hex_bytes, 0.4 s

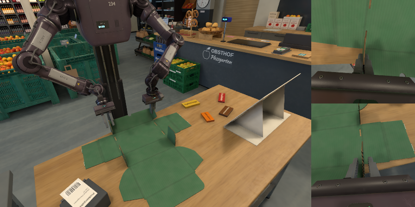R -283 577 726, 31 75 -59, -89 3 -45, 24. L -45 574 841, -4 100 1, -87 -3 -49, 2. Base. Camera 1427, -2 53 85, 100 5 0

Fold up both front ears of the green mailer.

800800800800800800FFF800800800800800800FF8800800800
